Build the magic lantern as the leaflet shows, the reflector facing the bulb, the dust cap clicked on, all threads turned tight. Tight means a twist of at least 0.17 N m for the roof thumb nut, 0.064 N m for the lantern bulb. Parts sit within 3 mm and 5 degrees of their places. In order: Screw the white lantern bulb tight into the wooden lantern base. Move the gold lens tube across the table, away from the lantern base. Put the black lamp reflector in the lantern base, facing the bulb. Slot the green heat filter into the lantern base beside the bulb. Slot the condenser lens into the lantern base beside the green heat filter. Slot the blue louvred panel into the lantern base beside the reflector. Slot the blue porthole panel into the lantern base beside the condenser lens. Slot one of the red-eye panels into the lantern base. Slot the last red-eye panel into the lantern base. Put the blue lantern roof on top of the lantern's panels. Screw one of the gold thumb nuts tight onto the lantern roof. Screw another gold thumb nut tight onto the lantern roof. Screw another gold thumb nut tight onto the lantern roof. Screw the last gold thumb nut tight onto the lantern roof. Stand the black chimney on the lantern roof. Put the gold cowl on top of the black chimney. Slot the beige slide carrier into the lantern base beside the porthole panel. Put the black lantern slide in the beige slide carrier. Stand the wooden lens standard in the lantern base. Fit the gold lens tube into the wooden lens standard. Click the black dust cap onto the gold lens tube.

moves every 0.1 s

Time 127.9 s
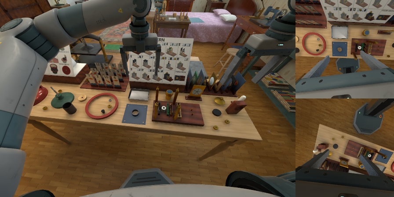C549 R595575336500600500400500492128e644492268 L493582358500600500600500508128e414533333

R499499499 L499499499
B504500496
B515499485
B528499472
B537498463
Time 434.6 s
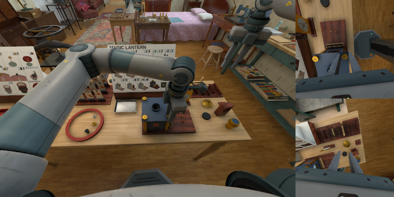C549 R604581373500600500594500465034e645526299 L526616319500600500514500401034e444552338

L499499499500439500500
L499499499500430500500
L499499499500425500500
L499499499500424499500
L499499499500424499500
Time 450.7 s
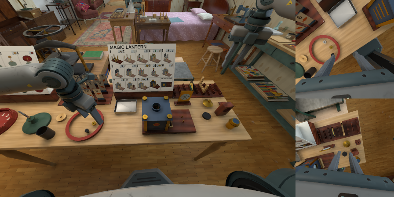C549 R605580373500600500594500465034e645525299 L431616315501600500592499461082e350553289

L414515495500477501500
L414514495500478501500e464500414
L414514495500478501500
L415514495500478501500
L415515495500478501500
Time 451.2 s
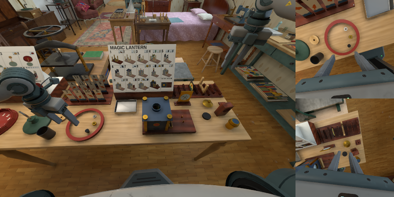C549 R605581373500600500594500465034e646526299 L398623314501600500600499491082e336555255

L415514496501478501500
L415514496501478501500
L417515496501478501500
L422518495500480501500
L440523496500484501500
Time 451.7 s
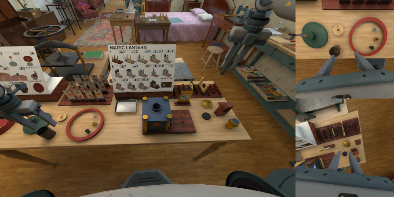C549 R605581373500600500594500465034e646526299 L365630313501600500598499521082e333554234

L460527497500490501500
L480522499
L492513500501498501500
hold
hold
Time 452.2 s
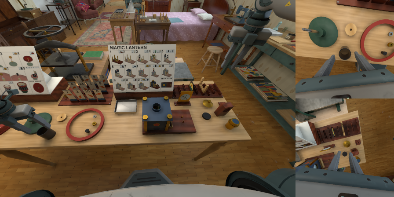C549 R605581373500600500594500465034e646526299 L355637312500600500596500529082e333554231

hold
hold
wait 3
L502498499
hold
L502499500
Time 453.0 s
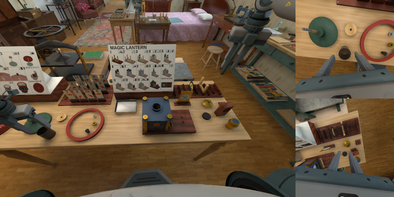C549 R605581373500600500594500465034e646526299 L355637312500600501596500529082e333554231

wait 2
L501499499
hold
L501501499
L500510499
L500521500
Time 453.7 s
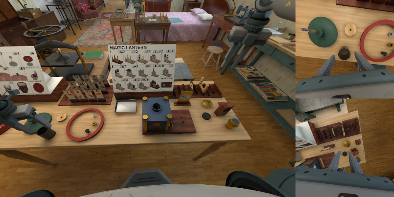C549 R605581373500600500594500465034e646526299 L355638312500600501596500529082e333554231

L499530500
L500532500500500500500
L500524499
hold
hold
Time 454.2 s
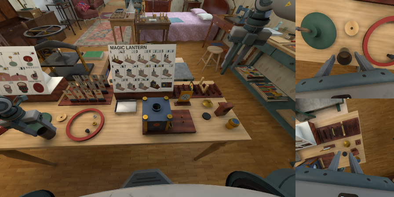C549 R605581373500600500594500465034e646526299 L355648312500600500596500529082e333556234

hold
hold
L500499499500500500460
L500499500500500500460
L500499499500500500460
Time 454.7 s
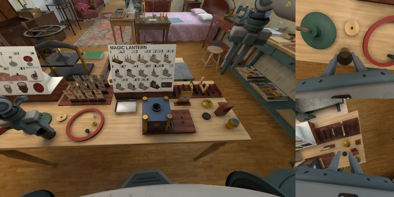C549 R605581373500600500594500465034e646526299 L355649312500600500596500529054e333556234

L501499499500500500490
L501499499500500500490
L501499499500500500490
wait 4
L504484500500501500500
L511471501500503500500
L530462504500507500500
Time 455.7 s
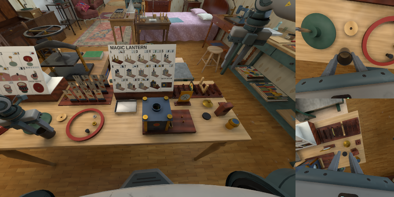C549 R605581373500600500594500465034e646526299 L356646313500600500596500528054e333555233

L551464506500512500500
L568469508500516500500e502502535
L576472509500518500500e504502545
L580474509500519500500
L581475509500520500500
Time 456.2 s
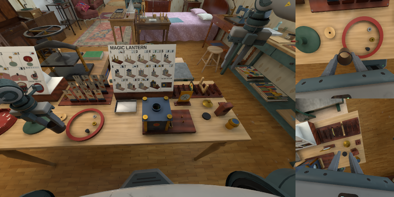C549 R605581373500600500594500465034e645526299 L380633316500600501600500509054e334556245

L581476509500520500500
L581476509499520499500
L582476509499520499500
L582476509500519499500e533497580
L582476509500519500500e540493583
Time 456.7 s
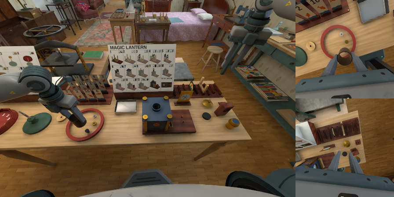C549 R605581373500600500594500465034e645526299 L409625320500600500599500484054e342556273

L581475509500519500500e546490582
L581476509500520499500e554489580
L581476509500520499500
L581476509500520499500
L581476509500520499500
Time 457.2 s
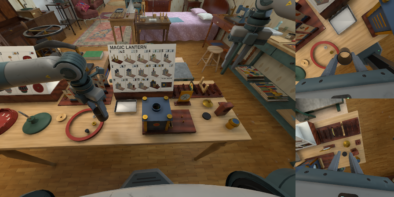C549 R605581373500600500594500465034e645525299 L444615324500600500590500457055e362552304

L581475509500520500500
L581476509500519500500e577484556
L581476509500519499500e578481548
L581475509501519499500e578481541
L581476508501520499500
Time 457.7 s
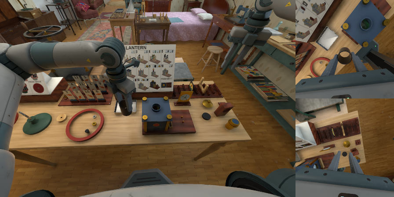C549 R605581373500600500594500465034e645526299 L476606329499600499575500434054e392546326

L580475509501520499500
L579477508500519499500
L574481508500518499500
L558495506501514499500
L539509504501510499500
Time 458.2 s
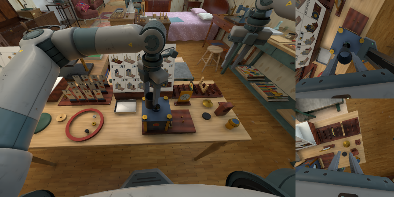C549 R604581373500600500594500465034e645525299 L506598332499600499556500417054e422540336

L520514501
hold
hold
hold
hold
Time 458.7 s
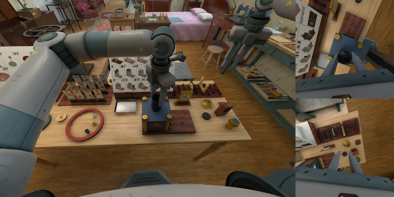C549 R604581373500600500594500465034e645525299 L511601333500600500553500415054e427543337

hold
hold
L498499499
L497499499
hold
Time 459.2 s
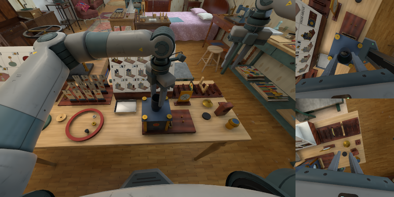C549 R604581373500600500594500465034e645525299 L511602333500600500553500415054e427543337

hold
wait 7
L499501499
L499503499
L499506499
L499507499
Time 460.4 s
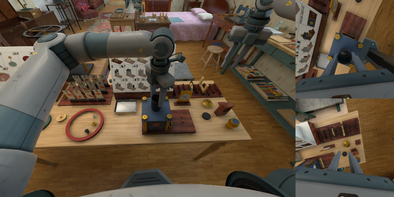C549 R604581373500600500594500465034e645525299 L511603333500600500553500415054e426544337

L499506499
hold
hold
hold
hold
L499504499
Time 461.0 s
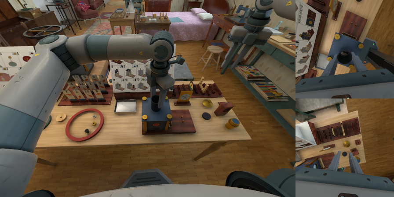C549 R604581373500600500594500465034e645525299 L511604333500600500553500415054e426545337

L499509499
L499509499
hold
hold
hold
L499501498500500500513
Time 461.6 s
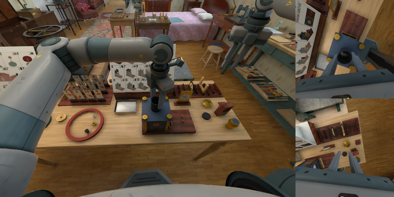C549 R604581373500600500594500465034e645525299 L511607333500600500553500415054e426546337

hold
hold
hold
hold
hold
R500513498500499500512 L499483499
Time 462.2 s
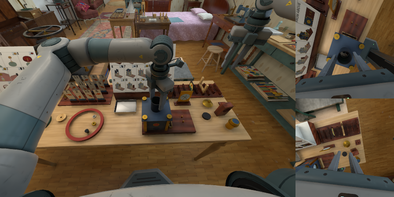C549 R604581373500600500594500465039e645525299 L511607333500600500553500415067e426547337

R502529497500498500500 L497467500500499500500
R504548496500496500500 L485453504500493500500e488469496
R506561495500495500500 L469451509500485500500e472467492
R507570495500495500500 L449460516500476500500
R506574495501495500500 L433471521500469500500
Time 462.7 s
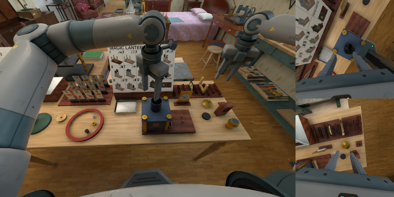C549 R606599372500600499595500470046e647533298 L503593336500600500563500422067e419537335

R506576495501494500500e506528498 L423481524500464500500
R506576495501494500500e504527500 L420485525500462500500
R506575495e501524503 L420487526500462500500
R505571495501497500500 L420487526500462500500
R503560496501498500500 L420487526500462501500
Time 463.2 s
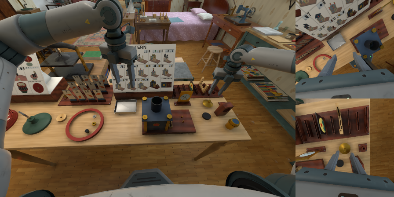C549 R609629370500600500597500476046e649543298 L474586346501600500593499462067e392534325

R501547497 L420487525500461501500
R500529499 L421487525500462501500e451496467
L424488524500464500500e458496469
L434489520500469500500
R499500499500500500500 L447492516500475500500
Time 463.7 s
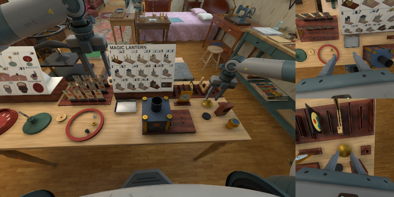C549 R610642370500600500597500477046e649548299 L442582357501600500599499515067e373533312

R500499499 L466494510501484501500
L482497505
R500499499
hold
hold
L499499499500500500500
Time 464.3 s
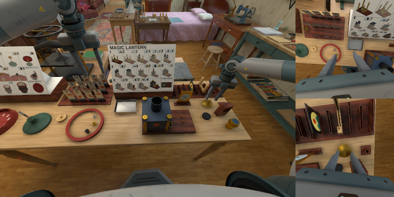C549 R610642370500600500597500477046e649548299 L435581359500600500597500526067e369533309

hold
R498498499
hold
R498498499
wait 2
R498506498
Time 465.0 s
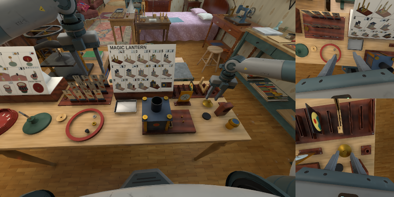C549 R609642370500600500597500477046e649548299 L436581359500600500597500526067e369533309

R498514497
R498520497
R498521498
R499515498
R499508498
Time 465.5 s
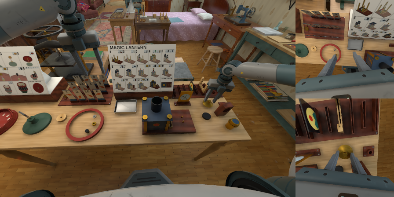C549 R609648370500600500597500477046e648550300 L436581359500600500597500526067e369533309

L499499498
hold
hold
R500499499500499500460
R500499499500499500460
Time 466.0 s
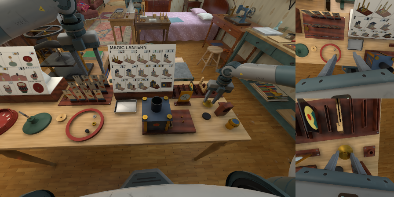C549 R609650369500600500597500477039e648551300 L435581359500600500597500526067e369533309

R500499499500500500461
R499499499
hold
hold
R498483499500499500500
R494466498500498500500
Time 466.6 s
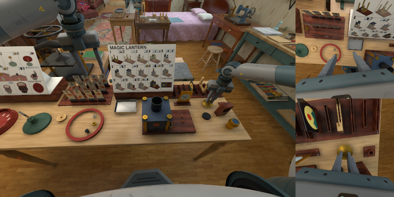C549 R609649369500600500597500478019e648551300 L435581359500600500597500526067e369533309

R483448494501495500500e501480497
R469440487500491500500
R453441481500486500500
R441447477499482500500
R433452474499480500500
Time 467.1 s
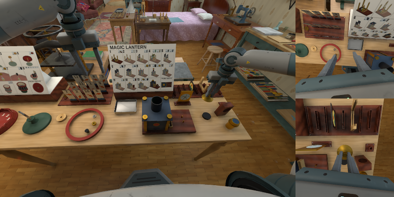C549 R596628365500600501600500490019e648542299 L435580359500600500597500526067e369533309

R429456473499479500500e480477524
R428457472499478500500e476474527
R428457472499478500500e471472530
R428457472500478500500e466472532
R428457472500478500500e462471533
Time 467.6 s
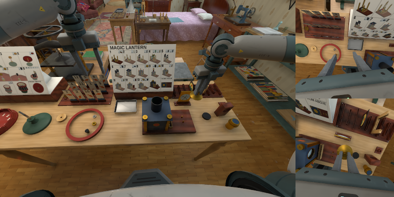C549 R569612355500600500598500520019e640533309 L435581359500600500597500526067e369533309

R428458472499478500500e458470534
R428458472499478500500e454470534
R428458472499478500500e450469533
R428458472499478501500e446467530
R428458472500478501500
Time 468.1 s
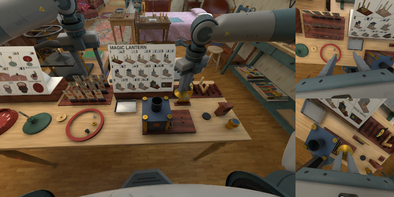C549 R541595345501600500588499548019e622520321 L436581359500600500597500526067e370533309

R429460471500478501500
R430469472500479500500
R435482474499480500500
R451503481499485500500
R470519487
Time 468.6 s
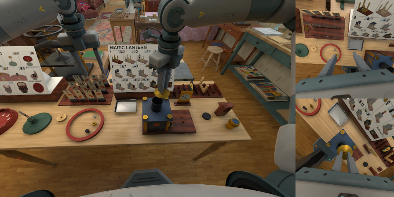C549 R517585336501600500573499569019e599511331 L436581359500600500597500526067e370533309

R487521493500495501500
hold
hold
hold
R500500499
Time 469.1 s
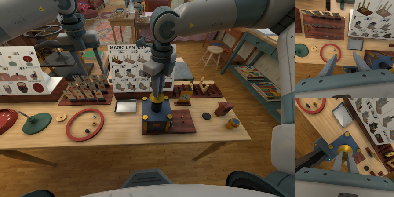C549 R511590333500600500568500573019e595513333 L436581359500600500597500526067e370533309

hold
hold
hold
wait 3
R502499499
hold
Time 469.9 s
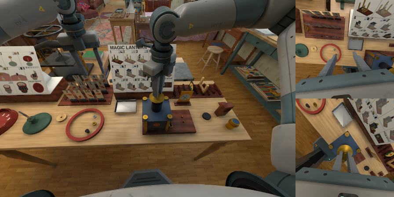C549 R511591333500600500568500573019e595514334 L436581359500600500597500526067e370533309

hold
hold
hold
R502504497500501500500e501501500
R504509497e502504501
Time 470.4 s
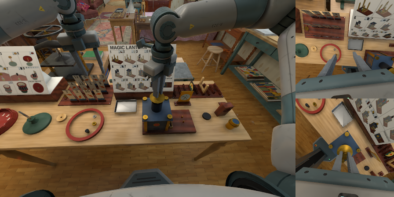C549 R512591333501600500568500573019e596514333 L436581359500600500597500526067e370533309

R504515497e502509503
R502517498e501511504
R501514498e500509504
hold
hold
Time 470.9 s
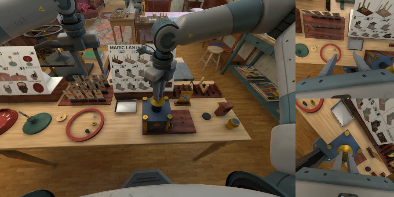C549 R512597333500600500569500573019e596516334 L436581359500600500597500525067e370533309

hold
hold
hold
R501501499500500500513
hold
hold
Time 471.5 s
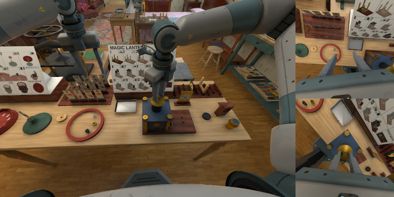C549 R513597333500600500569500573032e596516334 L436581359500600500597500526067e370533309

hold
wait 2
R501482499
R504467501499502500500
R517457510498511499500
R534461521496522497500
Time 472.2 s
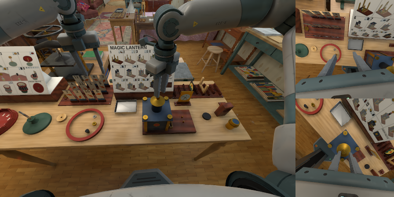C549 R515588334501600499573500569032e598513332 L436581359500600500597500526067e370533309

R551480532494533496500e535497482
R561501539492540495500e539509484
R567517542491544496500e540519486
R568524544491546496540e539524487
R568526544490546497540e537526487
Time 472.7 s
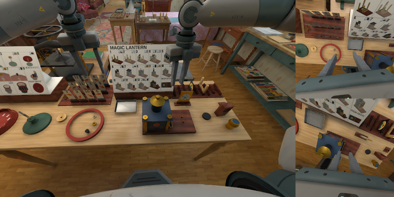C549 R538590350502599486598501520049e613516325 L436581359500600500597500526067e370533309

R567527544490546498540
R566527544490546500540
R565527544491546501540
R563527544491545502522
R562526544492544503500
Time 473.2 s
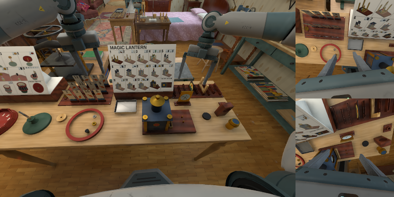C549 R563600368488596474591501459124e626526320 L436581359500600500597500526067e369533309

R560525544493543504500
R558524544493542504500
R556524544494541505500e506524500
R555524544495540506500e503524502
R554523544496540507500e501524503
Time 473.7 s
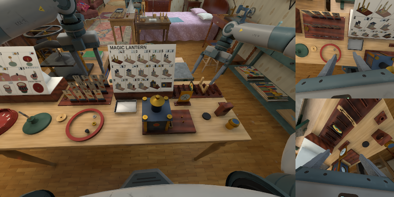C549 R586610386466591477554499416124e631536319 L436581359500600500597500526067e369533309

R554522544497540507500
R552523544498539507500
R549525542499536506500
R538529533500528505500
R525531522501519503500
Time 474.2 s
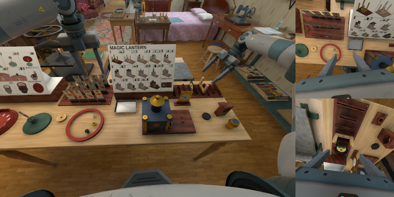C549 R604619401452587493512499401124e629547321 L435581359500600500597500526067e369533309

R512524512
hold
hold
R499500499
R499499498500500500500
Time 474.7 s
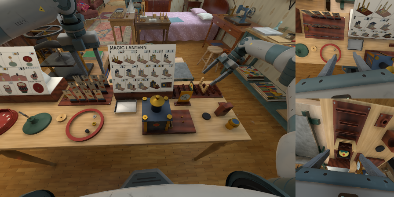C549 R607625404450587498504500400124e629551322 L435581359500600500597500526067e369533309

hold
hold
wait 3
R498498499
R497498498
hold
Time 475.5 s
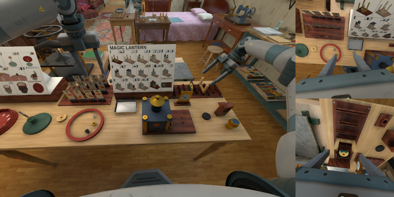C549 R607625404450586498504500400124e629552322 L435581359500600500597500526067e369533309

hold
hold
R499507499
R499515500
R499523500
R499526499
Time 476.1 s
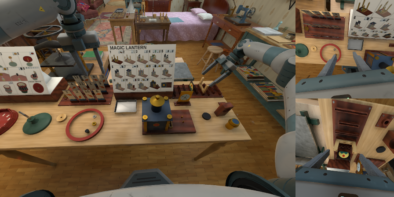C549 R607629404450586498504499400124e628554323 L435581359500600500597500526067e369533309

R499526499
R500524498
R500516498
R499509498
hold
